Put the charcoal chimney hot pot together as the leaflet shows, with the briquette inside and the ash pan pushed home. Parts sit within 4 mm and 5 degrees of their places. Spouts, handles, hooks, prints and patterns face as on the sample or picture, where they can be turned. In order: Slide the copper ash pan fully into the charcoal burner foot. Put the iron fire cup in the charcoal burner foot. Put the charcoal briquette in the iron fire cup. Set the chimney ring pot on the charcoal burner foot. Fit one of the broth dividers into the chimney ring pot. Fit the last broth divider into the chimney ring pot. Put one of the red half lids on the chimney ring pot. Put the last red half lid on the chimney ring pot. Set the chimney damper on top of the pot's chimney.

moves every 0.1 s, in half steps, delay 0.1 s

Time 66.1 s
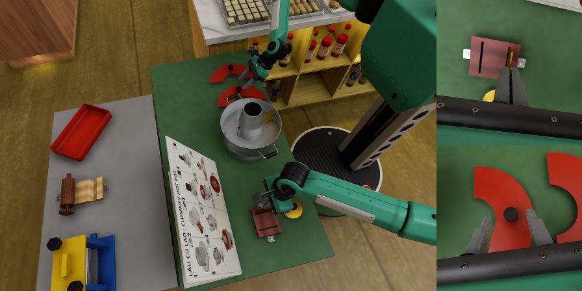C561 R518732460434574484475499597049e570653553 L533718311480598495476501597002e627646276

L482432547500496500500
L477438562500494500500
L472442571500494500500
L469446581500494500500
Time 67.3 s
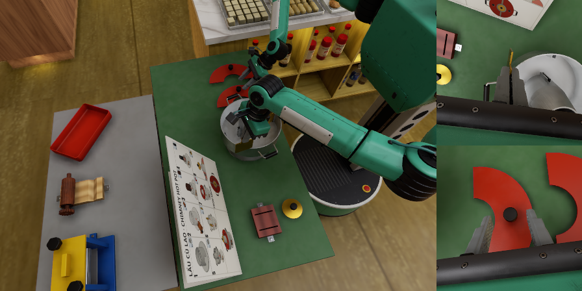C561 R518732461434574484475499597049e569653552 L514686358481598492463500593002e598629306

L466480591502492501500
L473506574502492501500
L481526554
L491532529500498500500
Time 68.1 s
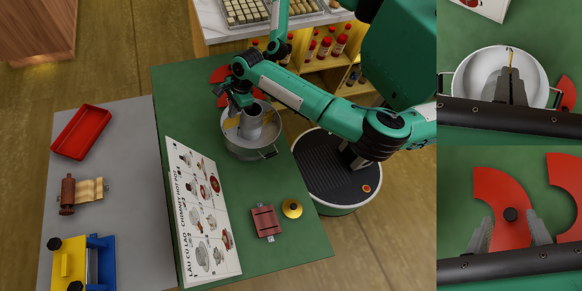C561 R518732461434574484475499597049e569653552 L505688381482598490456501590002e587631326

L503498500
hold
hold
hold
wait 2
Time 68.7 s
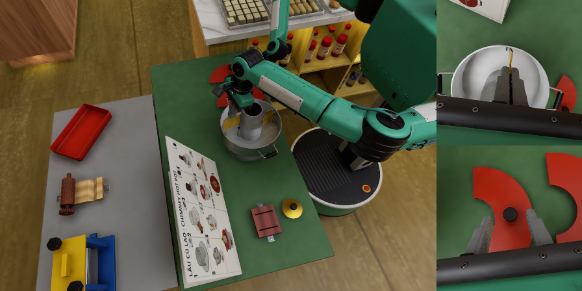C561 R518732461434574484475499597049e569653552 L505688381481598490456501590002e587631326

L504496498
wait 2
L503498497
hold
L504500498
L506504499
L506508499
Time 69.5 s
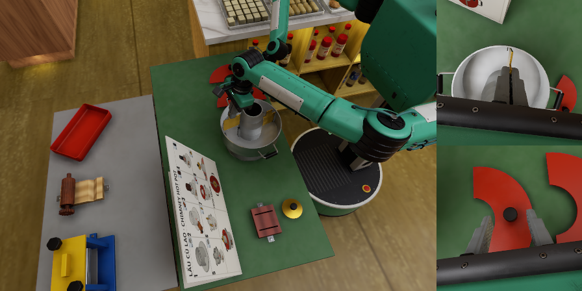C561 R518732461434574484475499597049e569653552 L505688381481598490456501590002e587631326

L505516497
L505522497
L504524498
L503528500
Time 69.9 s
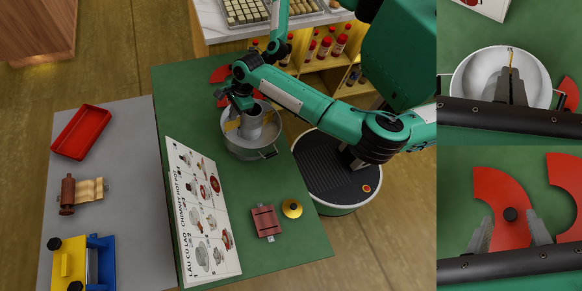C561 R518732461434574484475499597049e569653552 L505691381481598490456501590002e587632325

L503532500
L504538498
L504544498
L504546498
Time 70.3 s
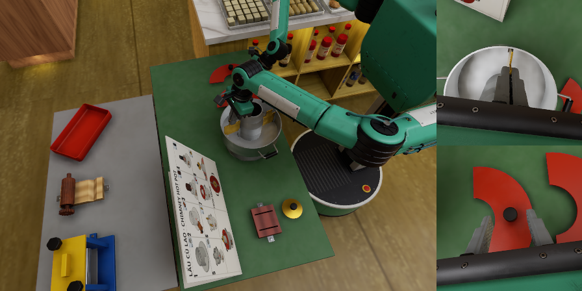C561 R518732461434574484475499597049e569653552 L505700381481598490456501590002e586637325

L503540500
L503528500
L503518500
hold
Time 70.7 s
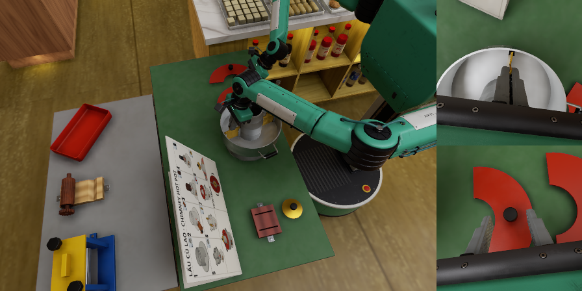C561 R518732461434574484475499597049e569653552 L505707381482598490456501590002e586641325

hold
R497506497 L503502497500500500523
R490518497
R482532493
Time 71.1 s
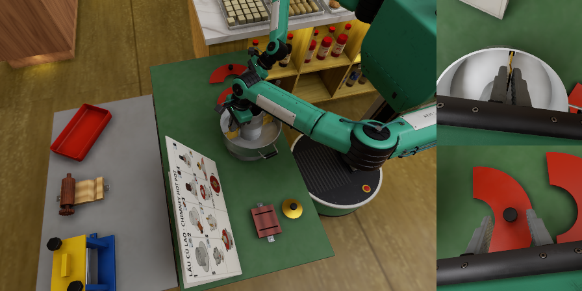C561 R517734460434574484475499597049e569653552 L505709381482598490456501590025e586641325

R480538493 L503496500
R485530496 L503496500
R493516496
hold
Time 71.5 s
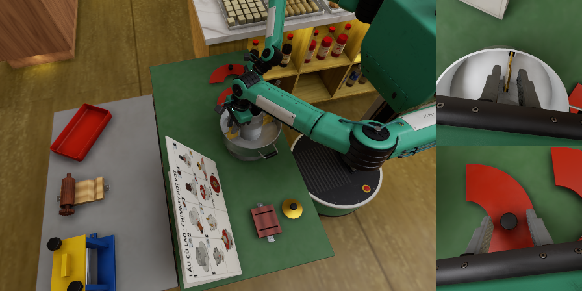C561 R513741460434574484475499597049e566656549 L505708381482598490456501590025e586641326

hold
R503498500
R503498500500500500460
R501498498500500500460
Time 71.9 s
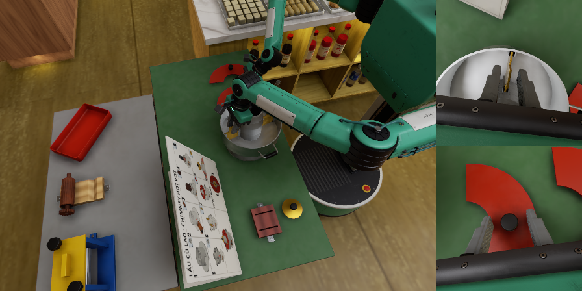C561 R513741459434574484475499597049e566656548 L505708381482598490456501590025e586641326

R501498498500500500460
R501498498500500500476
R503498500
hold
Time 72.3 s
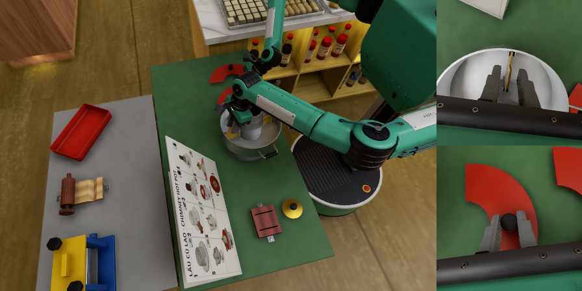C561 R513741459434574484475499597022e566656548 L505708381482598490456501590025e586641326

hold
hold
hold
hold
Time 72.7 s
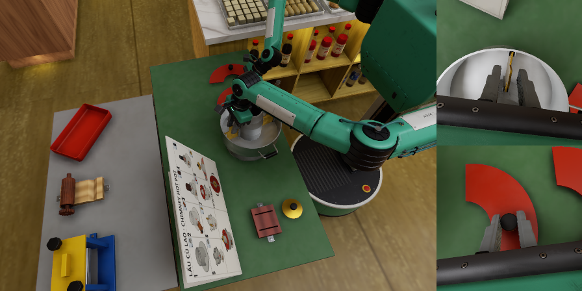C561 R513741459434574484475499597022e566656549 L505708381482598490456501590025e586641326

R501490498 L504486498502502501500
R501478498 L508472496500502503500
R501460498e502478504 L520452485498504506500
R503446497502498501500 L536444473495508509528e525456458
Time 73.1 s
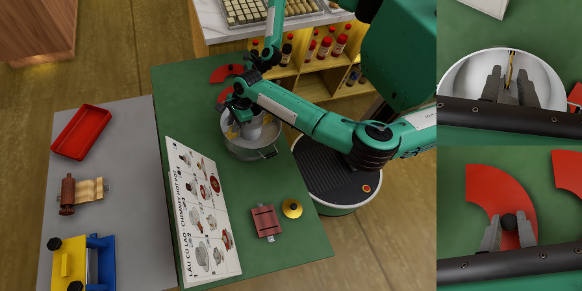C561 R513737459435574484475499597022e567654549 L507704380480597490458500591025e587638323

R504432495 L554452451494512516500
R504426493 L568474434493514518500
R502422491500498500500 L574496424492516519500
R500422487e506472505 L574510421493516520500
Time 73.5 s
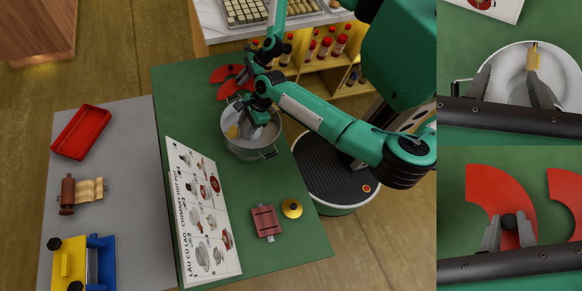C561 R513725459435574484474498597022e568650551 L517697370469594488465500594053e595632310

R499422486500498500500e502466501 L572522422495516519500
R501420480 L572522422495514519500
R500420472499496502500 L575524422495514519500
R499420463499494502500 L575524422496516520500
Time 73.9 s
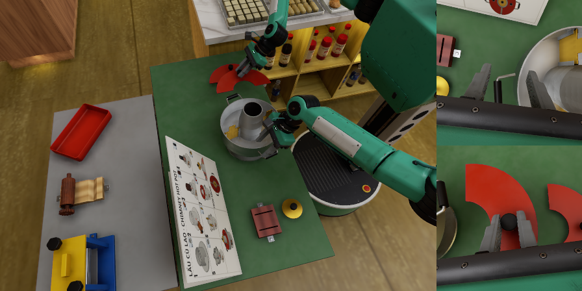C561 R513709455435574483473499596022e569644552 L532701354454588488476500597053e611632290

R499422448500492500500 L575524422496516520500e605528421
R499432432500490500500 L574524424496514520500e613526427
R498454412500488500500e447464432 L573524425498514522500e619530435
R496476398500488500500e437470416 L571526424498516522500e631538442
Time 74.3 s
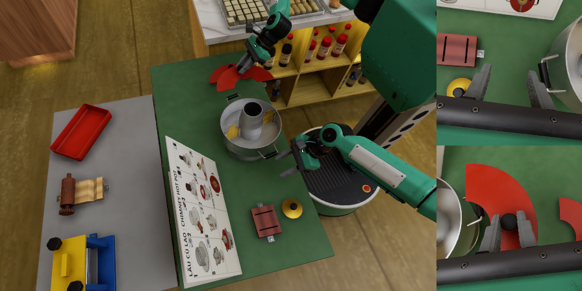C561 R512694441437574477465499594022e562637544 L549707336438578492488500599053e639639270

R497492388500486500500e436478405 L568530427498516522500e632542451
R498504389500486500500e441492405 L565538432499516520500e634544461
R499516398499486502500e449502411 L555544439501514521500e623544477
R502524413497488500500e460506420 L546550447499514520500
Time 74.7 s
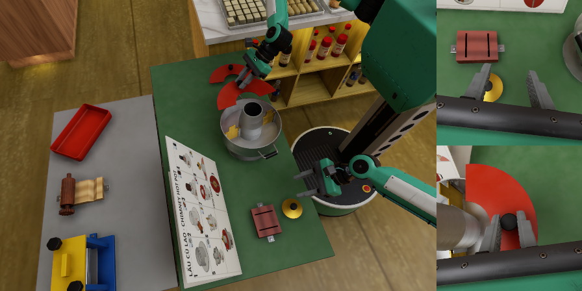C561 R511694418439574472456499590022e550634524 L562715321427568500499500600053e667648262

R502520447e476510451 L530542467498510514500
R501512480500496500500 L513530485501506508500
R503506497 L503522497502504504500e514530502
R503506500 L501520498500502503500e520546501
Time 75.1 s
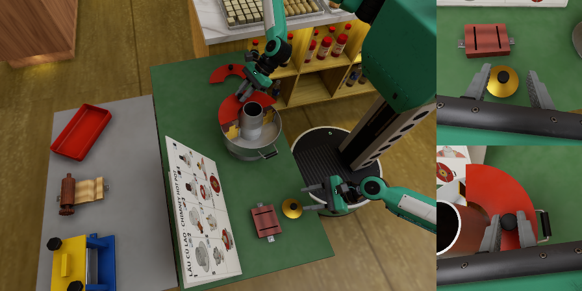C561 R511698410441574469453499588022e547635518 L566723316422562504505500600053e677653262

R504506495 L504520495501502506500e525554505
R502506494 L505520494501504506500e528554507
R503504497 L504522495501504506500e529556509
R503504500 L500524497e524564512
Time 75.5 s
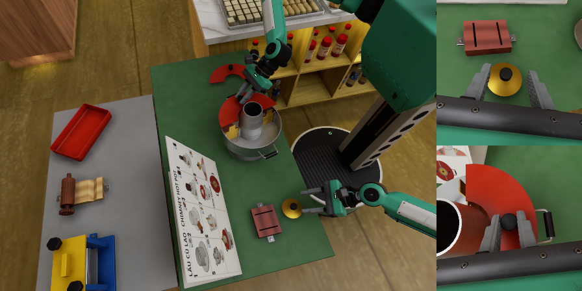C561 R512699409441574469453499588022e546636517 L566727315420560506507500600053e682662262

R502502501 L498524499500502503500e517560514
L499516502e508538509
Le502516504
L502498501499500502500
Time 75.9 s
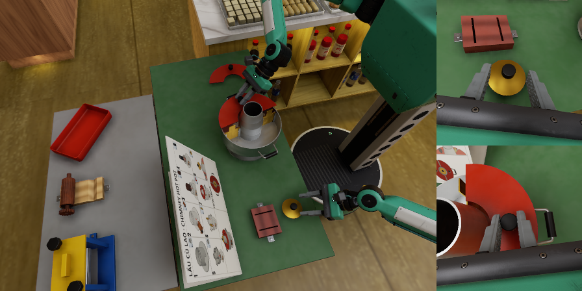C561 R512700409441574469453499588022e546636516 L566731315420559507508500600053e686672265

L502498501
hold
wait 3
R502498504 L501498506
R501500506
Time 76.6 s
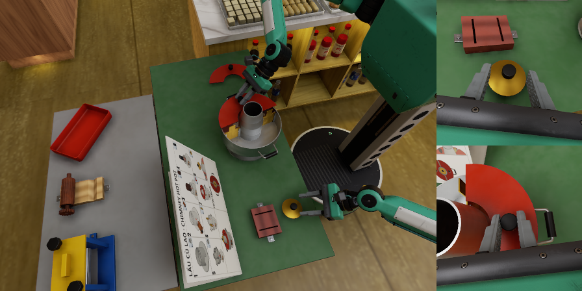C561 R512700409441574469453499588022e546636516 L566732315419559507508500600053e686673265

hold
hold
hold
R503500500
R504504498497500500500
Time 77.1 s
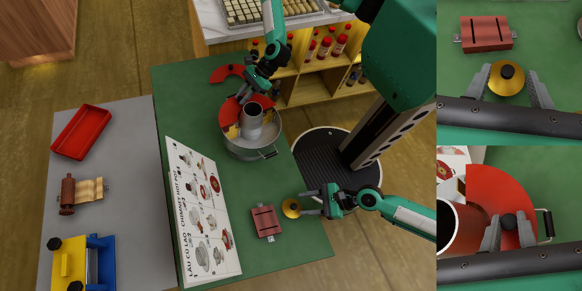C561 R511700409441574469453499588022e546636517 L565732315419559507508500600053e686673265

R505510497
R505514497
R505518497
R503518500
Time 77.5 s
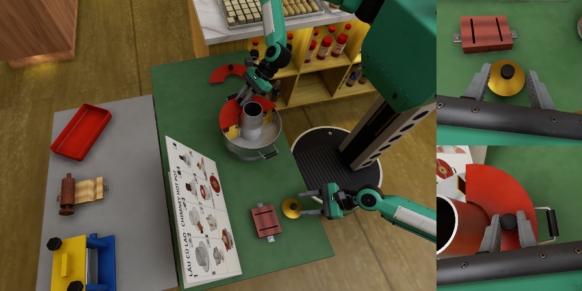C561 R512702408440574468453500588022e546638516 L565732315419559507508500600053e686673265

R502514501
R502508501
hold
hold
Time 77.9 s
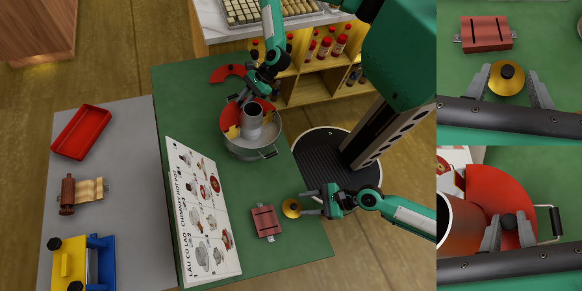C561 R512705408440574468453500588022e545640515 L565731315419559507508500600053e686673265

R500504503498500499519
hold
hold
hold
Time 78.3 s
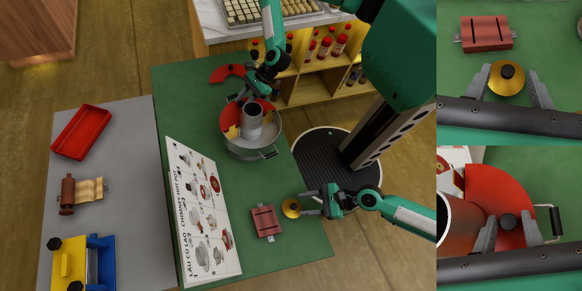C561 R512706408441574468453500588041e545640515 L565732315419559507508500600053e686673265

R503498503499500502500 L502498501
hold
R502498501
hold
